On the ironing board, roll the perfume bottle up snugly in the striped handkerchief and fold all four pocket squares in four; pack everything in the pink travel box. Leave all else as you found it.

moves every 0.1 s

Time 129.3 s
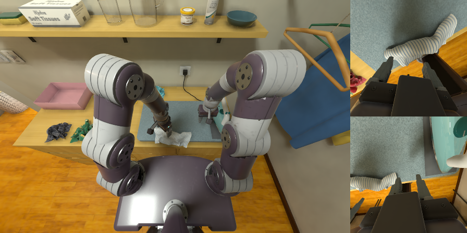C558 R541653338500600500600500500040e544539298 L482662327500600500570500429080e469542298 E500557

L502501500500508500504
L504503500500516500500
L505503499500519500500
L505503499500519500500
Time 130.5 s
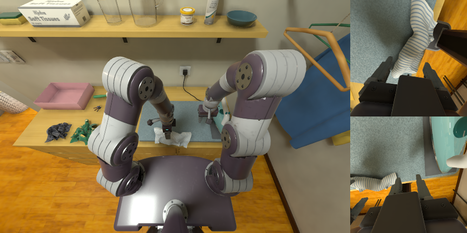C558 R541653338500600500600500500040e544539298 L488666328500600500499500400084e473545302 E500557

L504503500500519499500
L504503500500519499500
L505503500500519500500
L505502500500517500500
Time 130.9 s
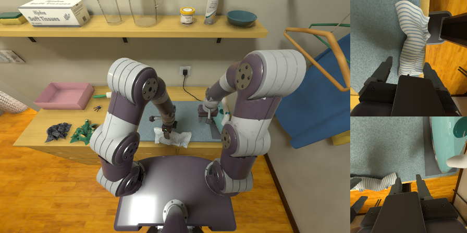C558 R541653338500600500600500500040e544539298 L490668328500600500471500404084e475547303 E500557

L503501500500511500500
hold
hold
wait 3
L499499498
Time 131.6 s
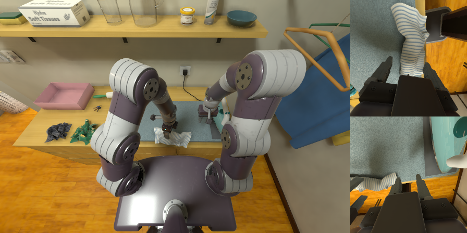C558 R541653338500600500600500500040e544539298 L491668328500600499465500406084e476547303 E500557

hold
hold
hold
L500507499
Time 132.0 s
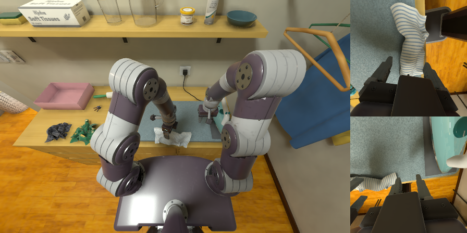C558 R541653338500600500600500500040e544539298 L491668328500600500465500406084e475547303 E500557

L500515500
L501517500500501500500
L501515500
L500512500501501500500
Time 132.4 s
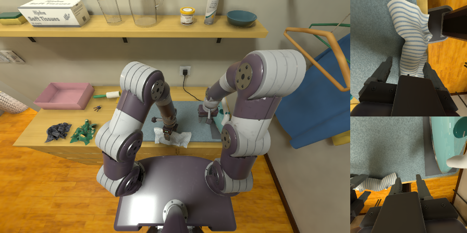C558 R541653338500600500600500500040e544539298 L491675328500600499464499407084e478552307 E500557

L500511499501501500500
L500509499
L500507499500501500500
L500504500
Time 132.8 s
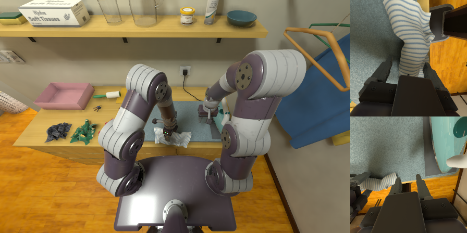C558 R541653338500600500600500500040e544539298 L491679328500600500462499407084e480555310 E500557

L500502500501501500500
hold
hold
hold
L499499499500500500486
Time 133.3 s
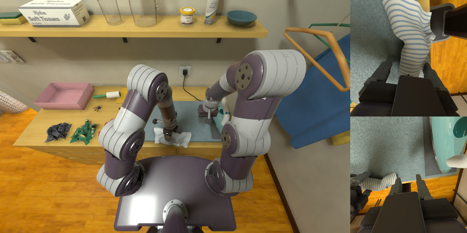C558 R541653338500600500600500500040e544539298 L491680329500600500462500408084e480556310 E500557

hold
hold
hold
L500500499500500499488
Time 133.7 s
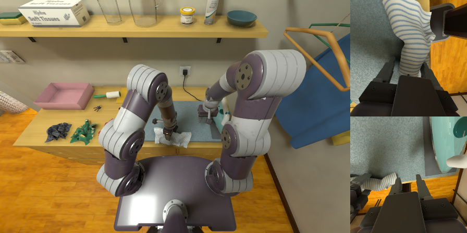C558 R541653338500600500600500500040e544539298 L491680329500600500462500408070e480556310 E500557

hold
L499499499500500500500
hold
L500499499
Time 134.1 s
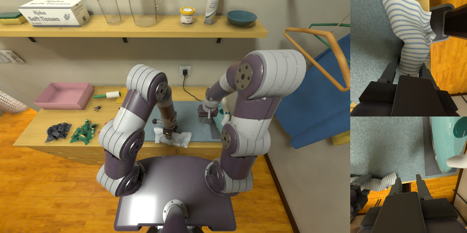C558 R541653338500600500600500500040e544539298 L491680329500600500462500408058e480556310 E500557

hold
L500500499500500500488
hold
hold
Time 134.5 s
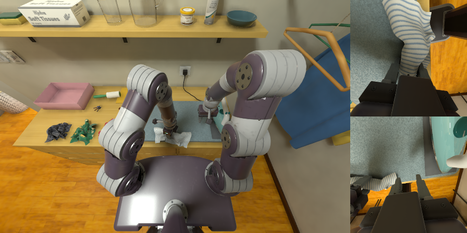C558 R541653338500600500600500500040e544539298 L491680328500600500462500408046e480556311 E500557

hold
L499499499500500500490
hold
hold
hold
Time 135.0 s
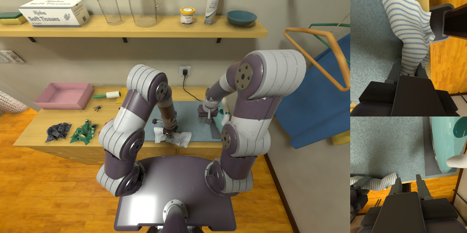C558 R541653338500600500600500500040e544539298 L491680328500600500462500408038e480556311 E500557

L500499499500500500490
L500499499500500500490
L500499499500500500490
hold
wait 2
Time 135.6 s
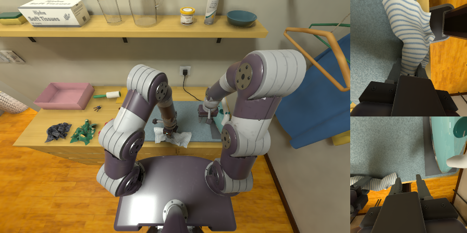C558 R541653338500600500600500500040e544539298 L491680328500600500462500408038e480556310 E500557

L499489500501498500500
L499479501501497500500
L499475502500496500500
L499476503500496500500
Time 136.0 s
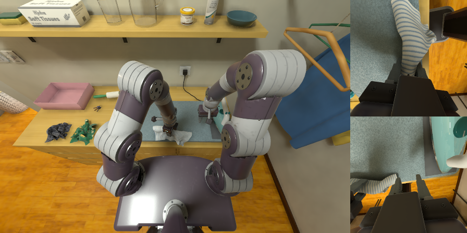C558 R541653338500600500600500500040e544539298 L491672329500600500466500406038e478551306 E500557

L500481505500496500500
L500486507500496500500
L500490509500494500500
L500492511500493500500
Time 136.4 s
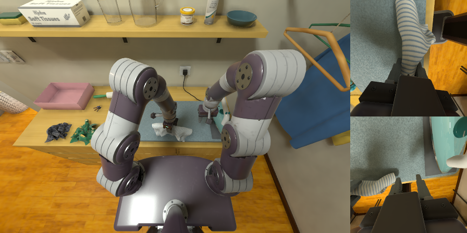C558 R541653338500600500600500500040e544539298 L491666333500600500474500404037e475548304 E500557

L499494514500493500500
L499495518500492500500
L500496522500492500500
L500496525501492500500
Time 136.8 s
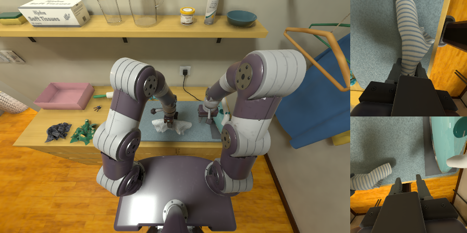C558 R541653338500600500600500500040e544539298 L491665342500600500485500401037e474549307 E500557

L499496527501492500500
L499497530501492500500
L499498533500492499500
L500498532501493499500
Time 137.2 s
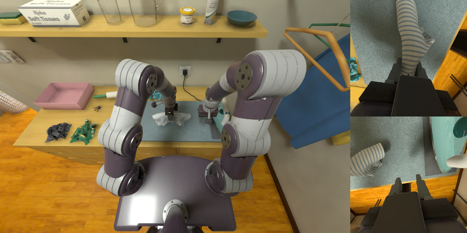C558 R541653338500600500600500500040e544539298 L491664355500600499497499400037e473553313 E500557

L500498520501496500500
hold
hold
hold
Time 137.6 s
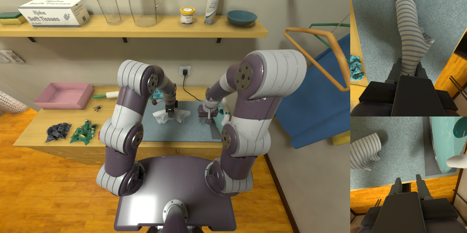C558 R541653338500600500600500500040e544539298 L491664359500600500499500400037e473555315 E500557

hold
hold
hold
hold
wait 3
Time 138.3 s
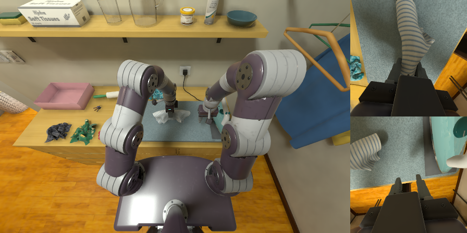C558 R541653338500600500600500500040e544539298 L491664359500600500499500400037e473555315 E500557

L500503498
L500507496
L500509495500499500500
L500508494
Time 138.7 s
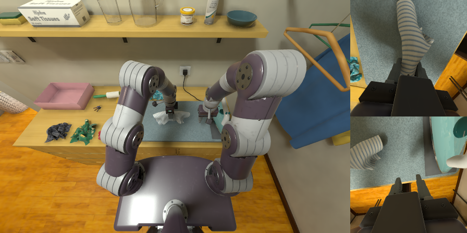C558 R541653338500600500600500500040e544539298 L492667358500600500500500400037e474556316 E500557

L500507492
L500506491
L500506490
L499506488
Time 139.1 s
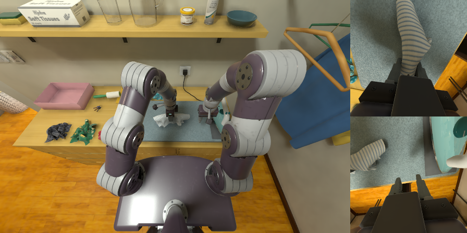C558 R541653338500600500600500500040e544539298 L492671354500600500500500400037e475557316 E500557

L499506488
L500505488
L500505488
L500505488
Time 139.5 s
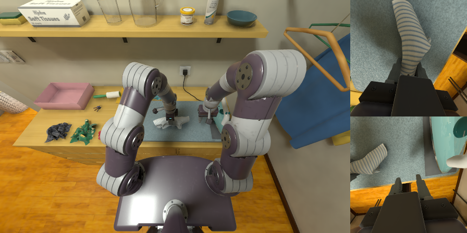C558 R541653338500600500600500500040e544539298 L492673350500600500500500400037e476557315 E500557

L499506489
L499505489
L500505489
L500504489
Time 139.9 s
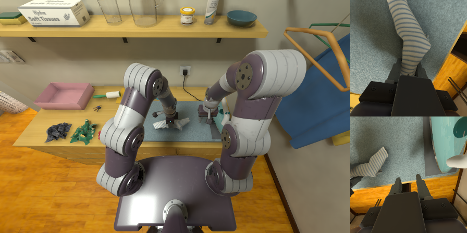C558 R541653338500600500600500500040e544539298 L492676345500600500500500400037e477558315 E500557

L500504490
L499503491
L499503491
L500503491
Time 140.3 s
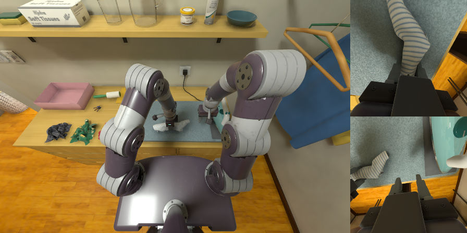C558 R541653338500600500600500500040e544539298 L491678342500600500500500400037e478558314 E500557

L500503492
L500502493
L500501495
hold
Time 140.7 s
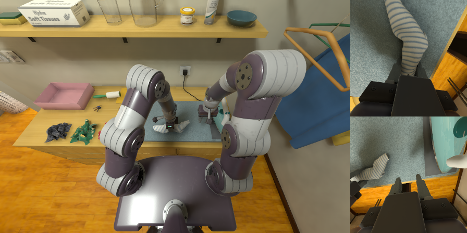C558 R541653338500600500600500500040e544539298 L492679339500600500500500400037e478558314 E500557

L499500499
L499500499
hold
L499500499500500500514
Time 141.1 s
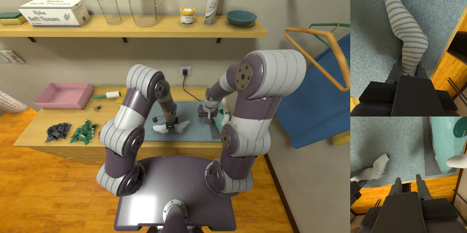C558 R541653338500600500600500500040e544539298 L492679339500600500500500400037e478558314 E500557

L499500499500500500509
hold
hold
hold
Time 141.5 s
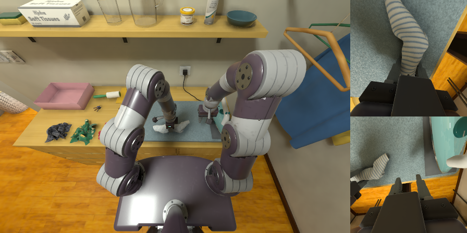C558 R541653338500600500600500500040e544539298 L491679339500600500500500400047e478558314 E500557

hold
hold
hold
hold
hold
hold
L500500499
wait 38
L500499499500500500512
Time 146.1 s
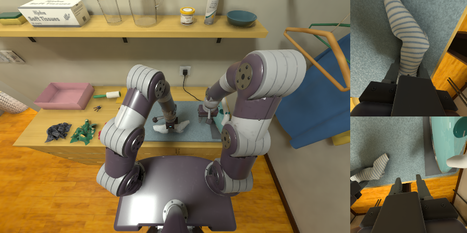C558 R541653338500600500600500500040e544539298 L492680339500600500500500400046e478558314 E500557

hold
hold
hold
L499499499500500500512
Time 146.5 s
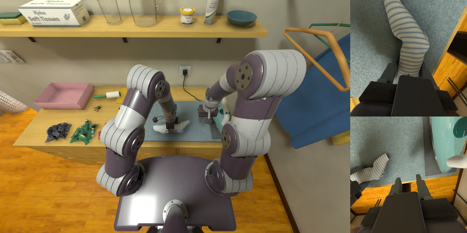C558 R541653338500600500600500500040e544539298 L492680339500600500500500400058e478558314 E500557

hold
hold
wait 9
L500499499500500500486
hold
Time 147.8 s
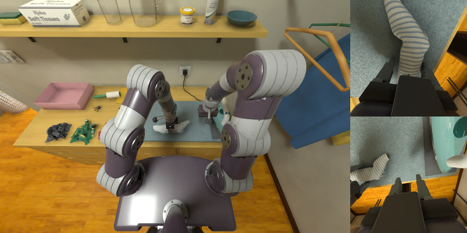C558 R541653338500600500600500500040e544539298 L492680339500600500500500400060e478558314 E500557

hold
L499500499
L499500499500500500488
hold
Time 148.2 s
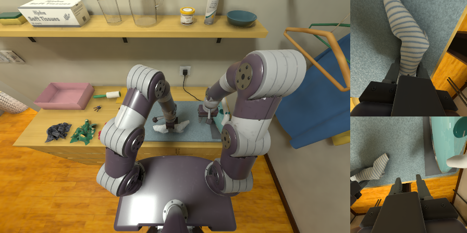C558 R541653338500600500600500500040e544539298 L491680339500600500500500400044e478558314 E500557

hold
hold
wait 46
L500499499501500500490
L500499499501500500490
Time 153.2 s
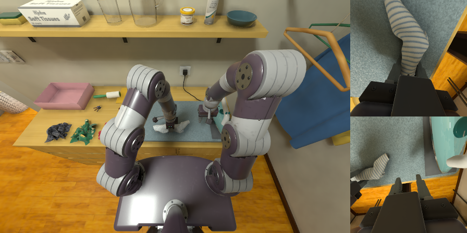C558 R541653338500600500600500500040e544539298 L492680339500600500500500400038e478558314 E500557

L499500499500500500490
L499500499500500500490
L500499499500500500490
hold
hold
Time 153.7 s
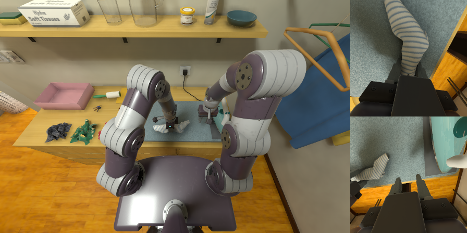C558 R541653338500600500600500500040e544539298 L492680339500600500500500400038e478558314 E500557

hold
hold
R503497497 L499490499
R506495494 L499481499500501499500
R507494492 L498476500
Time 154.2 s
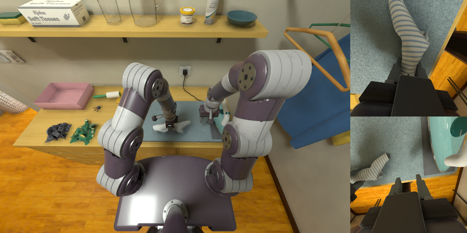C558 R543652337500600500600500500040e544538296 L491675339501600500499500400038e477555312 E500557

R507494491 L497476500
R507494492 L497477502
R507494493 L497480503
R507494493 L495481504
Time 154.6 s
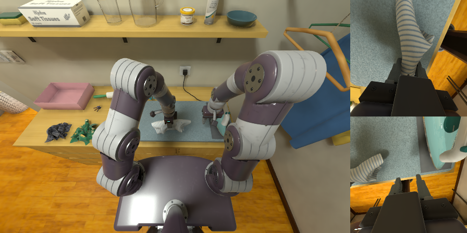C558 R546649334500600500600500500040e546536293 L490666341501600500499500400037e474550308 E500557

R507494493 L493481505
R507494492 L490481507
R507494492 L488482510
R507494493 L485483513
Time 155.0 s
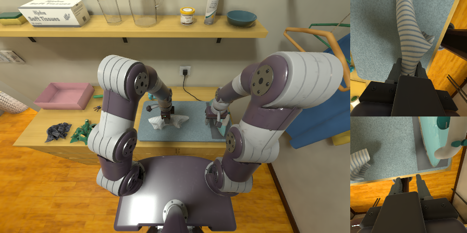C558 R549647331500600500600500500040e547535289 L486658345501600500499500400037e469546305 E500557

R507494493499501499500 L482484515
R508494492 L480484518
R507494492 L478484520
R507494492500500500500 L475485521
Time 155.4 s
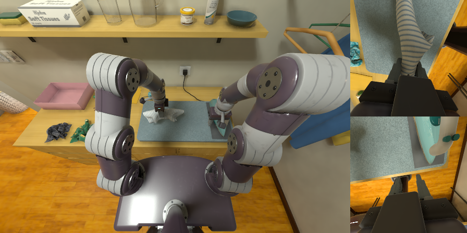C558 R552645328500600500600500499040e548534285 L477652353501600500499500400037e464545306 E500557

R507494492 L474486523
R508494492 L473486525
R507494493 L473488524
R504496496 L483492515
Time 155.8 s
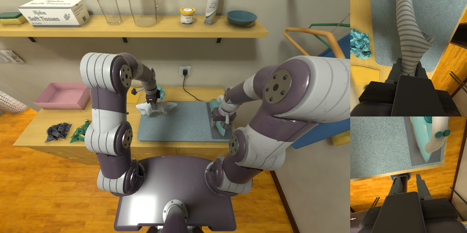C558 R555643326500600500600500499040e549532281 L466647363501600499499499400037e458546309 E500557

hold
L499499499
R500500498
hold
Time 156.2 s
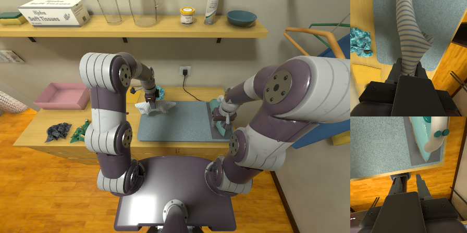C558 R556643326500600500600500499040e549532281 L466647364500600500499500400037e458546310 E500557

hold
hold
hold
hold
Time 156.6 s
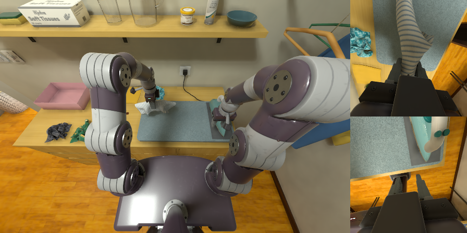C558 R556643326500600500600500499040e549532281 L466647364501600500499500400037e458547310 E500557

hold
R499499498 B500501500
B500505500
B500511500
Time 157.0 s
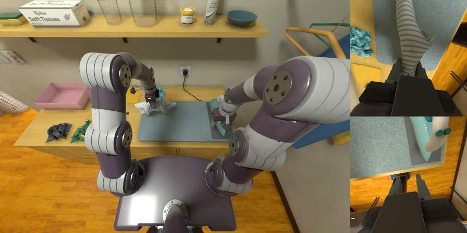C558 R555643326500600500600500499040e548532281 L465647364500600500499500400037e457547310 E500557

B500517500
B501524500
B501530500
B501536500
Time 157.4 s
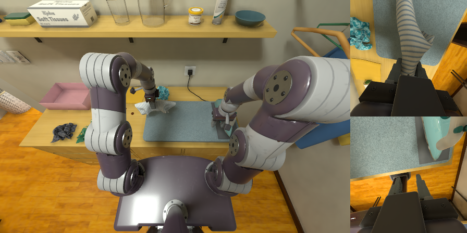C558 R555643326500600500600500499040e550532281 L465647364500600500499500400037e459547310 E500557

B501541500
B501546499
B501551499
R499499499 B501555500
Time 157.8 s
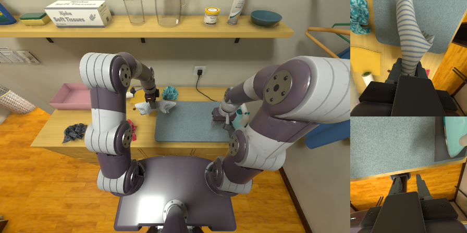C558 R555643326500600500600500499040e551532281 L465647364500600500499500400037e460547310 E500557

B501559500
B502563500
B502567500
B502569500
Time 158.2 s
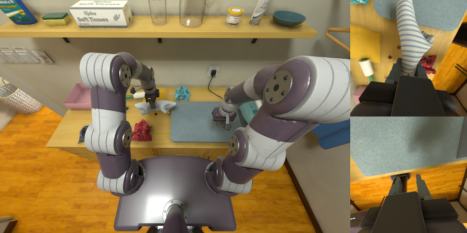C558 R555643326500600500600500499040e552532281 L466647364500600500499500400037e461547309 E500557

B502572499
B502573499
B501573500
B501575500
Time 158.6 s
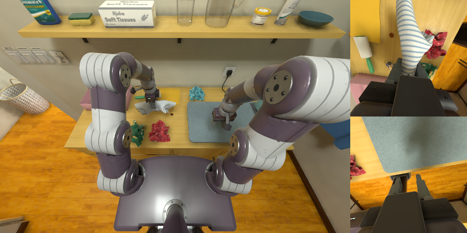C558 R555643326500600500600500499040e553532281 L466647364500600500499500400037e462547309 E500557

B502574500
B502574500
B502573499
B502571499
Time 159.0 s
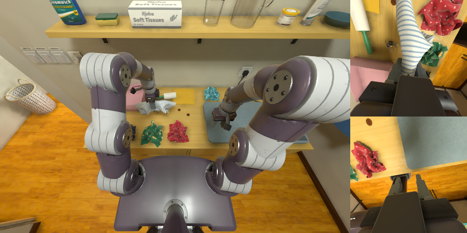C558 R556643326500600500600500499040e553532281 L466647364501600500499500400037e462547309 E500557

B502569500
B501567500
B501563500
B501560500
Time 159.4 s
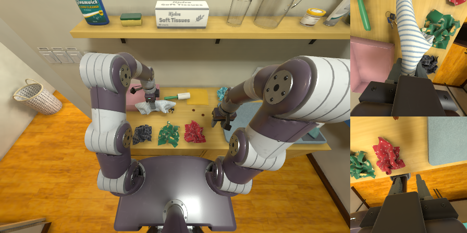C558 R556643326500600500600500499040e553532281 L466647364501600500499500400037e462546310 E500557

L502498499 B501557499
B501552499
B502546500
B501541500
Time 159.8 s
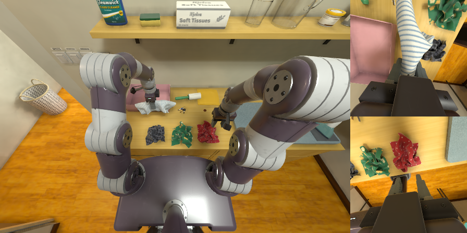C558 R556643326500600500600500499040e552532281 L466647364501600500499500400037e461547310 E500557

B501536500
B501530500
B501525500
B500519500
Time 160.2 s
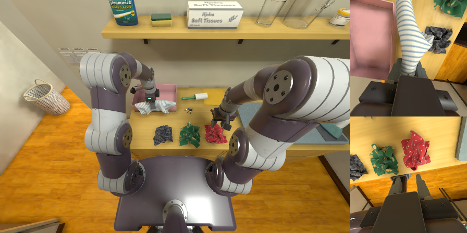C558 R556643326500600500600500499040e551532281 L466647364501600500499500400037e459546310 E500557

B500512500
B500505500
hold
hold
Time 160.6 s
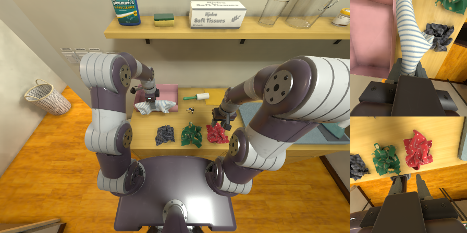C558 R556643326500600500600500499040e549532281 L466647364501600500499500400037e458546310 E500557

hold
hold
hold
hold
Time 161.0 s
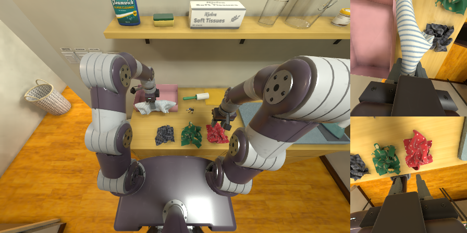C558 R556643326500600500600500499040e549532281 L466647364501600500499500400037e458547310 E500557

hold
L497499513502500500500
L494499526503500500500
L493499532504500500500
